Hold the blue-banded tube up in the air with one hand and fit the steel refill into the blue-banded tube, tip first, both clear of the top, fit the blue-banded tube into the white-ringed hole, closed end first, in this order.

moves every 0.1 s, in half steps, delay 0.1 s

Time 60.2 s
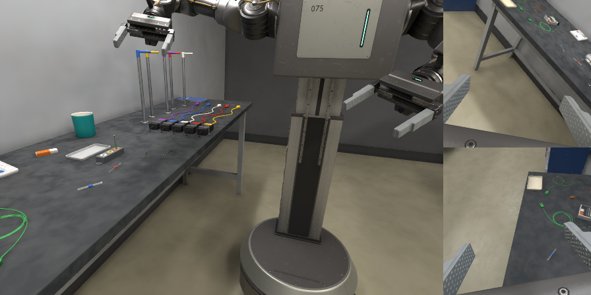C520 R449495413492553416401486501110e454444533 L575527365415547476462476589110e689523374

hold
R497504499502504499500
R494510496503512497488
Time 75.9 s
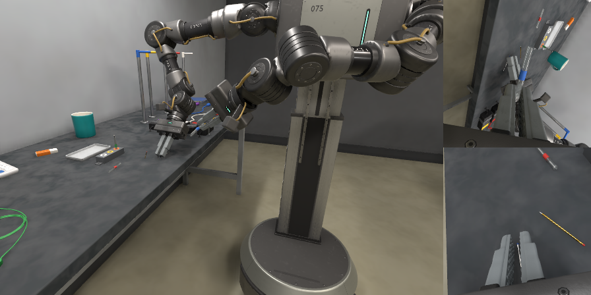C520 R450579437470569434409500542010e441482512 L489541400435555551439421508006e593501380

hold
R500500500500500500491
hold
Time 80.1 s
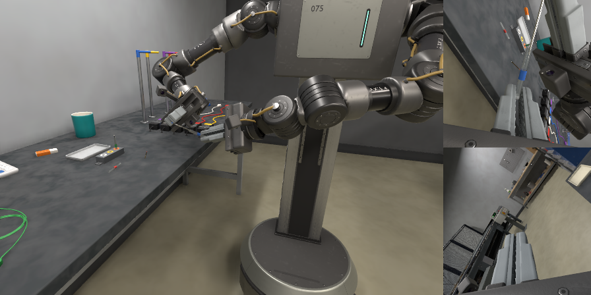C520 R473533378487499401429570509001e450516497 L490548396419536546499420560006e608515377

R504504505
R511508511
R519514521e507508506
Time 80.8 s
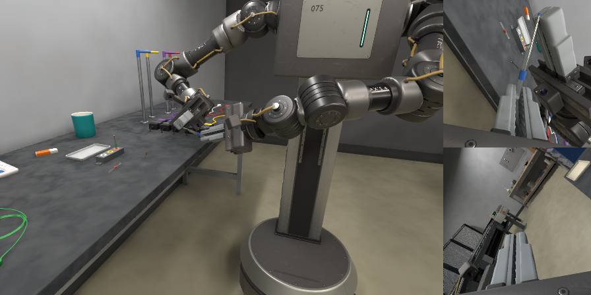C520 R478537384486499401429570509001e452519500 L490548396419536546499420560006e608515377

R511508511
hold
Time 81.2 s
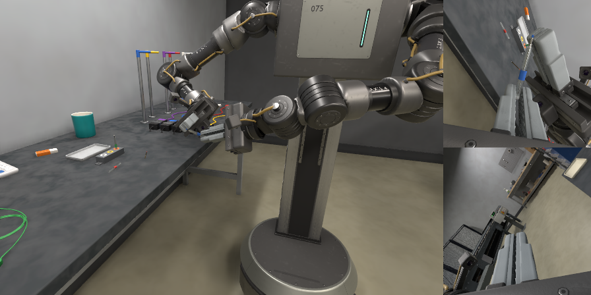C520 R480539386486500401430570510001e453520501 L490548396419536546499420560006e608515377

R500500500500500500517
hold
hold
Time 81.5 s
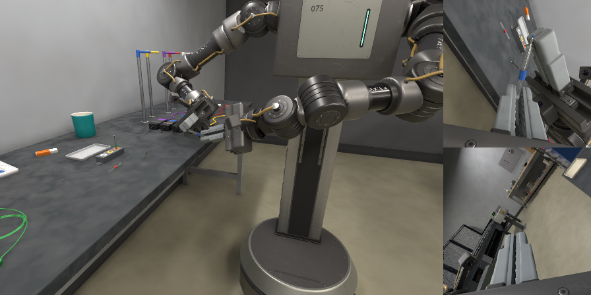C520 R480539386486500401430570510001e453520501 L490548396419536546499420560006e608515377

hold
hold
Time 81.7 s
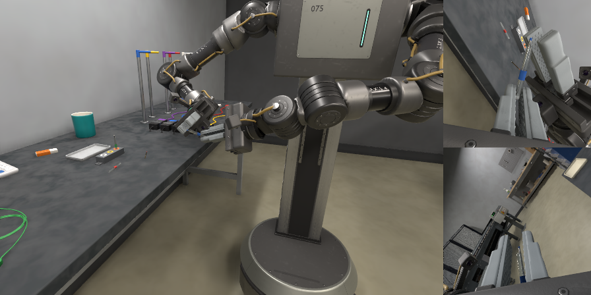C520 R480539386486500401430570510018e453520501 L490548396419536546499420560006e608515377

hold
R502500499504496499500
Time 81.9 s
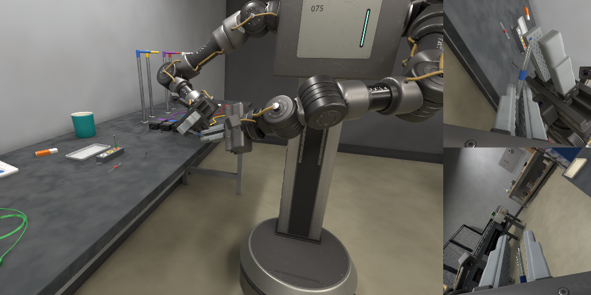C520 R480539386486500401430570510018e453520501 L490548396419536546499420560006e608515377

R504502499510490498500
R506504498518482497500
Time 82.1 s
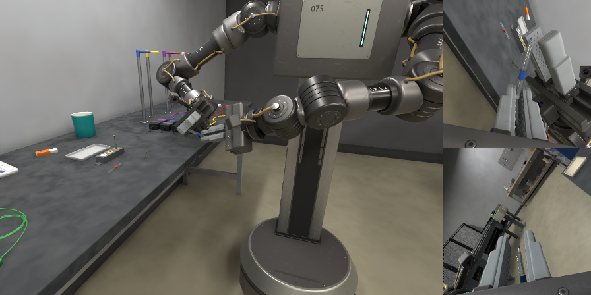C520 R480539385489503401430570510018e451518501 L490548396419536546499420560006e608515377

R508506499526472496500
R511508500533466496500
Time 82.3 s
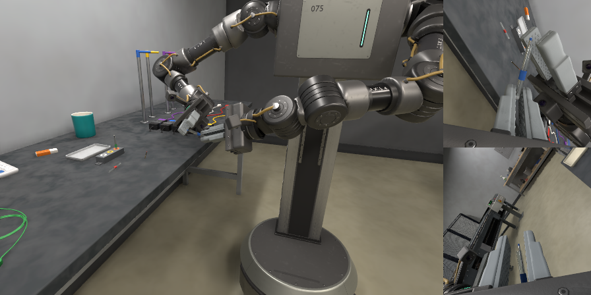C520 R481539385495509401430570510018e450514501 L490548396419536546499420560006e608515377

R512510504537462495500
R511510507539462496500
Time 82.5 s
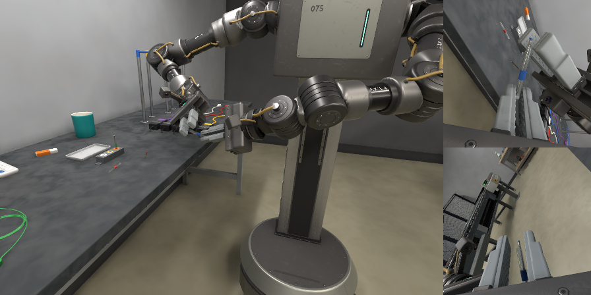C520 R482540385511524403430570509018e443499501 L490548396419536546499420560006e608515377

R509510507539462496500
R509510507541462495500
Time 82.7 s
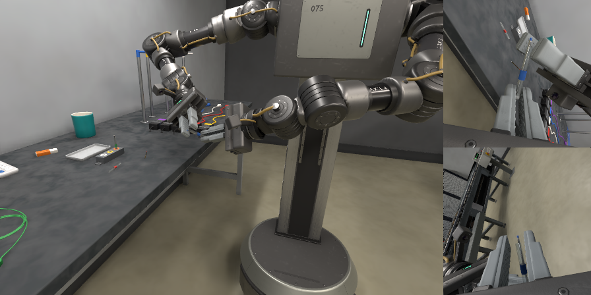C520 R483542386524536410429570509018e440491500 L490548396419536546499420560006e608515377

R508508510540460493500
R508508510540460493500
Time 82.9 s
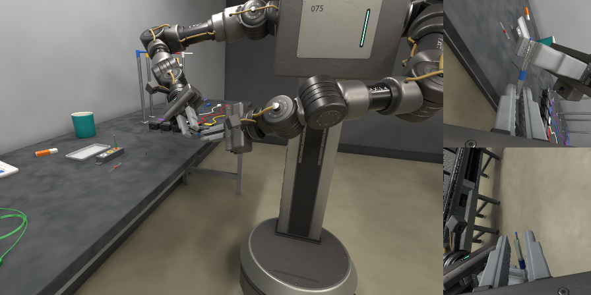C520 R484543387536547419430570509018e439487498 L490548397419536546499420560006e608515377

R508506510541462495500
R510506509539462496497
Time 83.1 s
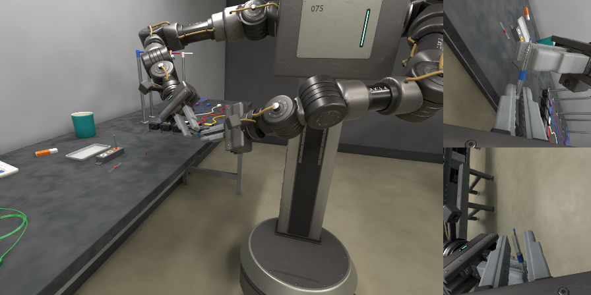C520 R485543388547557432430570510018e439487494 L490548397419536546499420560006e608515377

R508506510539462496500
R509506512538462494496
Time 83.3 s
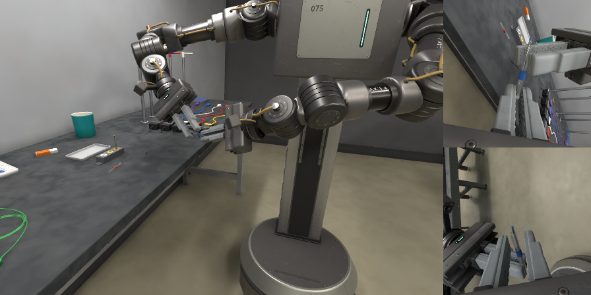C520 R485544389556564447429570510015e439489487 L490548397419536546499420560006e608515377

R509502512538462494500
R508500510535466495500
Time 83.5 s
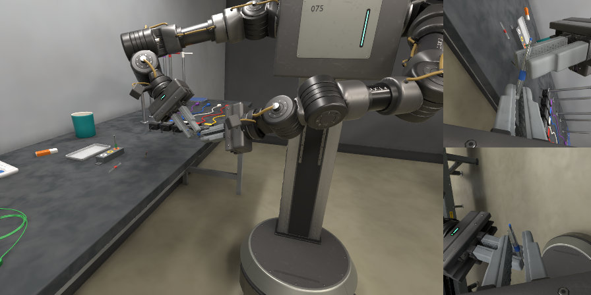C520 R486545390563568464430570510014e439490478 L490548396419536546499420560006e608515377

R507498508525474497500
R506498504515484499500
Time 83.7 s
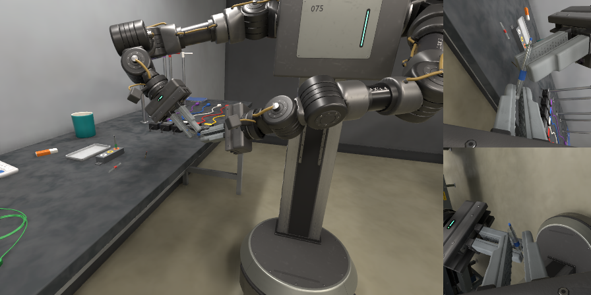C520 R486544391567570477430570510014e440490470 L490548396419536546499420560006e608515377

R503500503
hold
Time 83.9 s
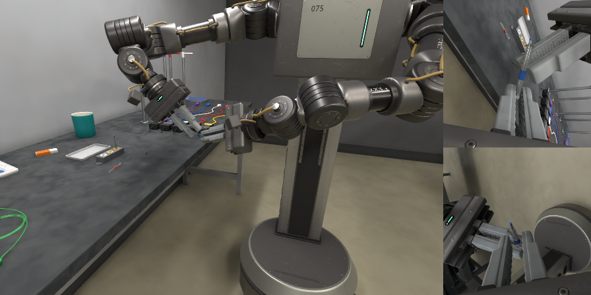C520 R486544391568571480429570510014e441490467 L490548396419536546499420560006e608515377

hold
hold
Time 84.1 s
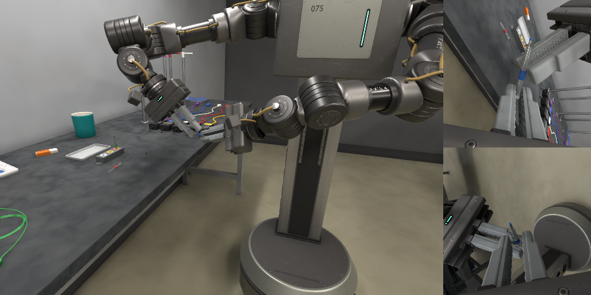C520 R486545392568571481429570510014e441490467 L490548397419536546499420560006e608515377

hold
hold
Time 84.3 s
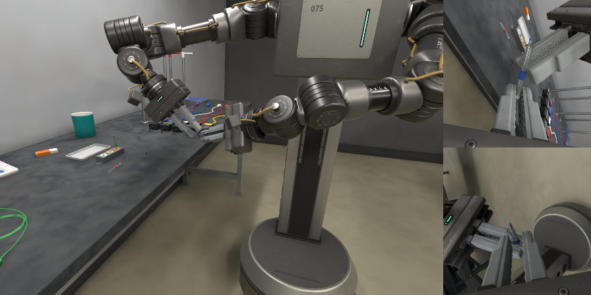C520 R486545391568571481429570510014e441490467 L490548396419536546499420560006e608515377

R500498500500500500486
hold
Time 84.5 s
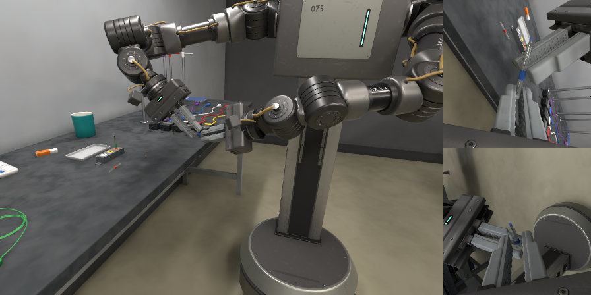C520 R486544391568571481429570510011e441490467 L490548396419536546499420560006e608515377

hold
hold
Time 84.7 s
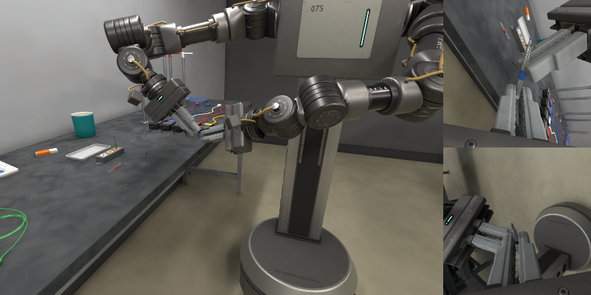C520 R486544391568571481429570510006e441490467 L490548396419536546499420560006e608515377

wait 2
L501500502500500500513
hold
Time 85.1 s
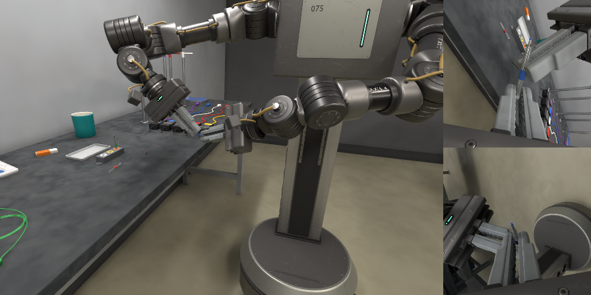C520 R486544391568571481429570510006e441490467 L490548397419536546499420560010e608515377

hold
R502500499
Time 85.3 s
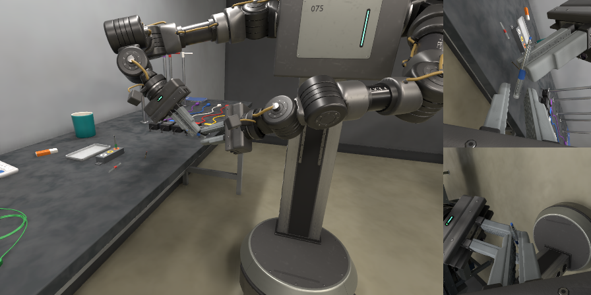C520 R486544391568571481429570510006e441490467 L490548397419536546499420560019e608515377

L507498495
L515494490
R496498501501504502500 L534486483500500500508
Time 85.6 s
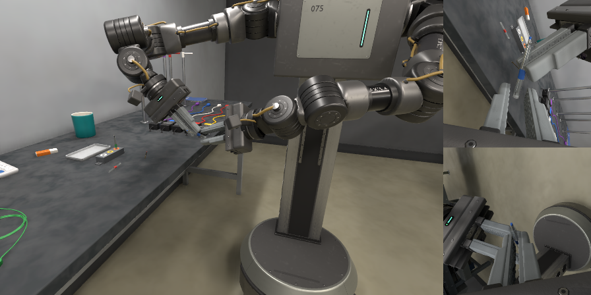C520 R486544391568571481429570510006e441490467 L490548396419536546499420560019e609516376

R488492502499510509500 L557478474
R475488507496520519500 L580470470500500500522
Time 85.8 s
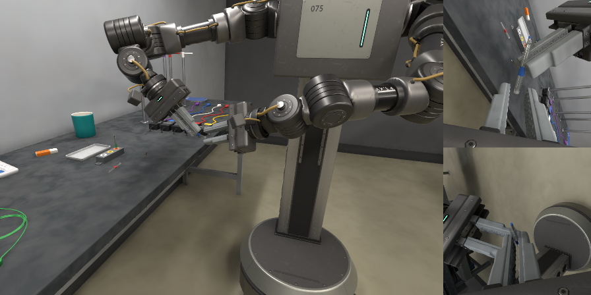C520 R486544392567572479429569512006e440489468 L494547394419536546499420561020e615516373

R458488514494530530500 L598466471
R444490521494538536500 L607468477500502500510
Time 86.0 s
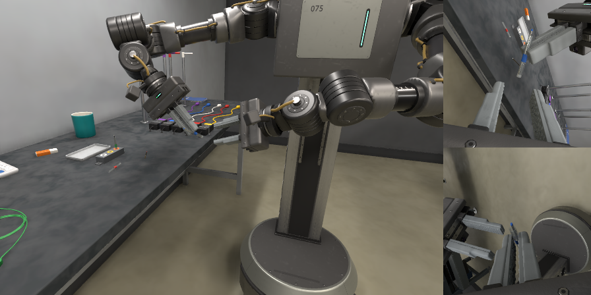C520 R482543392559576473425564517006e439487474 L503544391419536545498421561041e625517368

R431496526493542539500 L608470480
R420502530493544539500 L592476484
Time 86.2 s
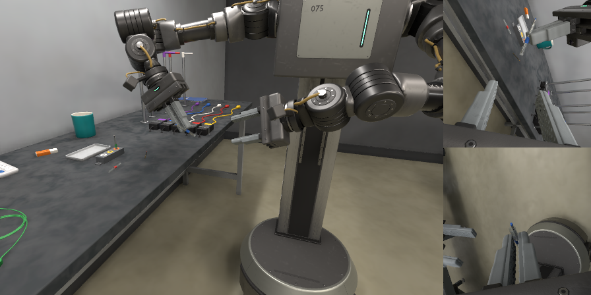C520 R476542395543583464420553527006e438484482 L515540388419536545499421561050e636517365

R414508537493542539500 L567484490
R407512542493542539500 L538492494
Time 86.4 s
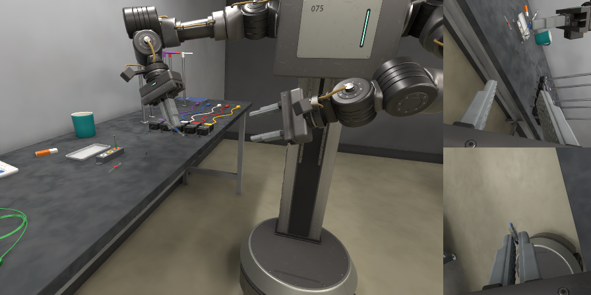C520 R468543398525587457418543538006e437481489 L524538387419536545499421561050e643517364

R402516546493542539500 L515496499
R401520548493542539500
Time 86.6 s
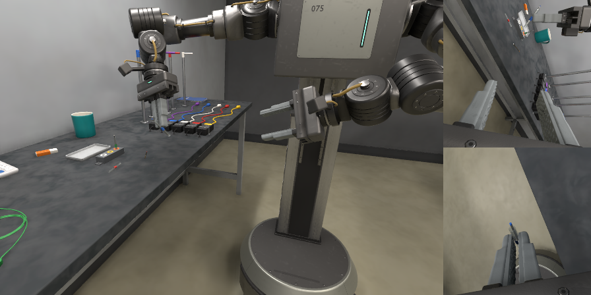C520 R458544402506588452419532549006e437478495 L527537386419536546499421561050e645517363

R400522551493542539500
R401524550493542539500
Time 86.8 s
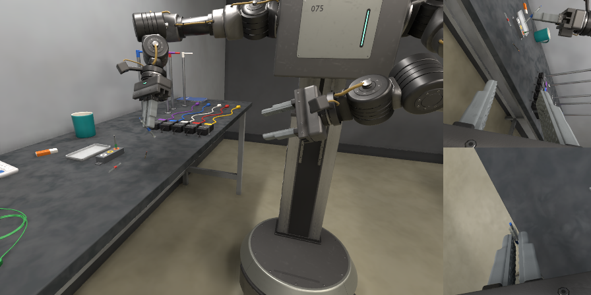C520 R447546407487586451424523561006e438476500 L527537387419536546499421561050e645517363

R405528549494544541500
R409532547494544541500
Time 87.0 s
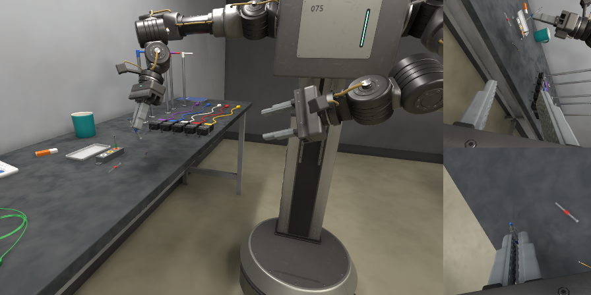C520 R437549413468582452431514571006e438475502 L527537387419536546499421561050e645517363

R417534546494542541500
R426540543494538536500
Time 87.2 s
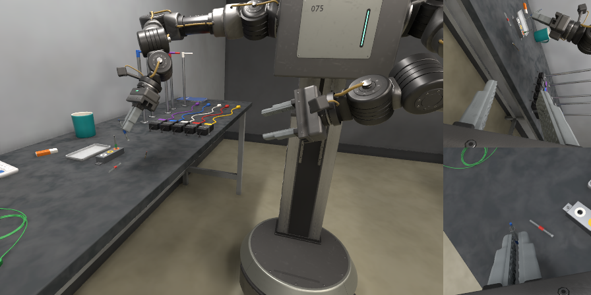C520 R428552417449575457442507581006e438477502 L527537386419536546499420561050e645517363

R435548537494532530500
R449548530497524520500
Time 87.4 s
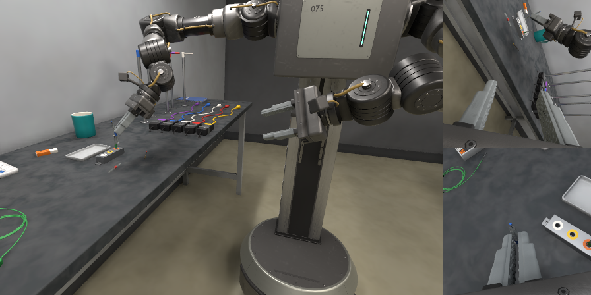C520 R420556422435567463452503588006e439480502 L527537386419536546499420561050e645517363

R467540521498512511500
R485528510500504504500
